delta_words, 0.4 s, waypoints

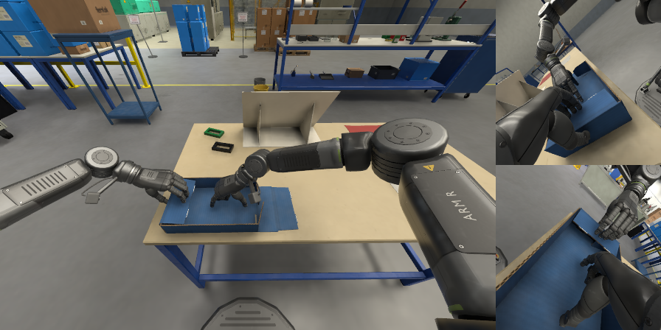R -71 518 327, -1 100 1, -100 -1 -2, 73, tips 16 -14 122, 15 104 124, 6 44 74, -10 40 66, -21 39 59. L -242 469 314, 26 96 1, -96 26 -1, 45, tips 15 -16 124, 21 -75 125, 4 -76 125, -12 -71 122, -28 -72 110. Base. Head 0 39. Camera 530, 0 70 72, 100 0 0

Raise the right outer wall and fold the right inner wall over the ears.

R right 5 down 6 near 2 tipright 1 close 12t503506501i500487503m500500500r500500500l500499500 L down 1 away 1 tipright 2 close 2t500498500i500500500m499500500r500499500l500497500 B500500500
